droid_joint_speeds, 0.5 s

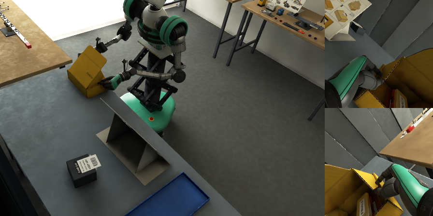R joints 4 21 -20 115 -23 -31 123, 565 -121 883, 70 68 -23, 70 -72 0, 4, tips 13 30 126, 17 52 125, 6 45 63, -10 43 56, -22 42 51. L joints 6 21 -23 114 -28 -34 127, 564 108 882, 71 -66 -25, -68 -73 -3, 0, tips 14 -34 125, 17 -53 126, 6 -45 62, -10 -43 56, -22 -42 51. Torso joints 229. Base. Camera 1294 1306 2059, -54 -47 -70, -74 66 12

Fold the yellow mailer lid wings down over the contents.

[0.00, 0.01, 0.00, 0.00, 0.01, 0.00, 0.00, 0.79, 0.004, -0.008, -0.001, -0.006, 0.043, -0.003, 0.000, -0.001, 0.013, 0.000, -0.005, 0.015, 0.000, -0.003, 0.011, 0.00, 0.00, 0.00, 0.00, 0.00, 0.00, 0.00, 1.00, 0.000, 0.000, 0.000, 0.000, 0.000, 0.000, 0.000, 0.000, 0.000, 0.000, 0.000, 0.000, 0.000, 0.000, 0.000, 0.000, 0.000, 0.000, 0.000]
